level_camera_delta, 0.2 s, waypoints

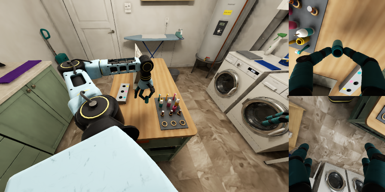R 475 305 122, 0 100 0, -52 0 86, 112, tips 19 -66 131, 19 66 131, -19 66 131, -19 -66 131. L 7 446 443, 1 100 0, -90 1 -44, 21, tips 19 20 131, 19 -18 131, -19 -63 131, -19 63 131. Base. Head 59 45. Camera 592, 0 71 70, 100 0 0

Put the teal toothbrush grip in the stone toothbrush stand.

R500500500500500500500 L433511518500502501486t500495499i500507497m500500500r500500500 B500500500
